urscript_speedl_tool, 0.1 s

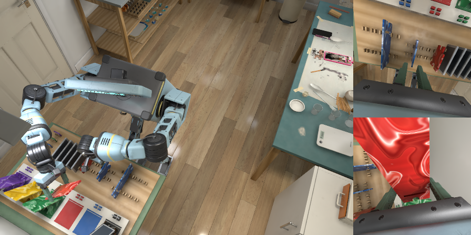R -517 1115 299, 18 83 -53, -41 -43 -80, 81. L -402 1231 476, -1 100 1, -90 -1 44, 24. Base. Camera 1417, -1 86 51, 100 1 0

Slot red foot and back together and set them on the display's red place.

speedl(in_tool([0.003, -0.022, -0.050, 0.36, 0.03, 0.65]), a=5) # right
rq_move(90) # right
speedl(in_tool([-0.010, 0.220, 0.060, 0.02, 0.00, -0.01]), a=5) # left
rq_move(199) # left
set_base([0.000, 0.000, 0.00])
